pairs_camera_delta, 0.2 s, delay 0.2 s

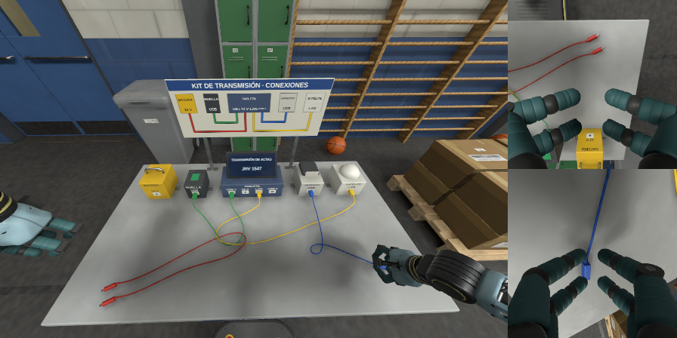R 402 294 528, 6 40 91, 15 -91 39, 12, tips 19 -14 131, 19 14 131, -19 14 131, -19 -14 131. L -431 172 374, 0 71 70, -100 0 -1, 21, tips 19 19 109, 19 -19 109, -19 -19 109, -19 19 109. Base. Camera 639, 0 -72 -70

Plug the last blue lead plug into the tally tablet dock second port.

R: position x=+6 y=+9 z=-2 rotation rx=+0.4 ry=+1.8 rz=+1.6 grip=-1 thumb thumb_x=+0 thumb_y=+1 thumb_z=+0 index index_x=+0 index_y=+0 index_z=+0 middle middle_x=+0 middle_y=+0 middle_z=+0 ring ring_x=+0 ring_y=+0 ring_z=+0 | L: position x=+0 y=+0 z=+0 grip=+1 thumb thumb_x=+0 thumb_y=+0 thumb_z=+0 index index_x=+0 index_y=-1 index_z=+0 middle middle_x=+0 middle_y=-1 middle_z=+0 ring ring_x=+0 ring_y=+1 ring_z=+0 | base forward=+0 left=+0 turn_left=+0.0
